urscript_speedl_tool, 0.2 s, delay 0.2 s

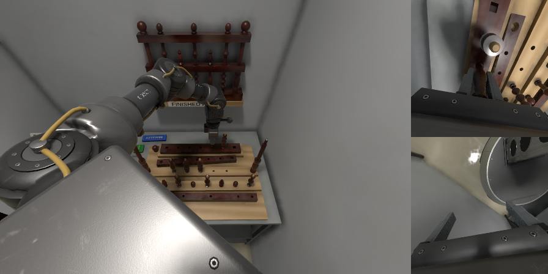R 206 986 -297, -1 100 2, -77 -2 64, 110. L 37 708 574, 0 100 0, 1 0 -100, 26. Base. Head 39 50. Camera 1608, 0 77 64, 100 0 0

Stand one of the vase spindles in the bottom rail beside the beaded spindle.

speedl(in_tool([0.000, 0.000, 0.000, 0.00, 0.00, 0.00]), a=5) # right
rq_move(0) # right
speedl(in_tool([-0.001, -0.001, 0.042, 0.00, 0.00, 0.00]), a=5) # left
rq_move(255) # left
set_base([0.000, 0.000, 0.00])
set_head([0.00, 0.00])
